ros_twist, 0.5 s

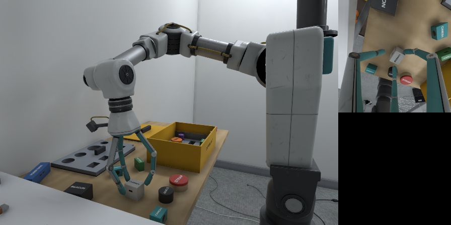R 386 112 46, -11 -6 -99, -4 -100 6, 63, tips 0 -38 199, 32 19 200, -33 19 199. Base. Camera 79 539 343, 42 -89 -19, -90 -43 2

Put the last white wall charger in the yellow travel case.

twist: {linear: {x: -0.001, y: -0.001, z: -0.010}, angular: {x: 0.00, y: 0.00, z: 0.00}}
gripper: {position: 0.050}
thumb: {thumb_x: 0.000, thumb_y: 0.014, thumb_z: 0.000}
index: {index_x: -0.014, index_y: -0.010, index_z: 0.000}
middle: {middle_x: 0.012, middle_y: -0.006, middle_z: 0.000}
cmd_vel: {linear: {x: 0.000, y: 0.000}, angular: {z: 0.000}}
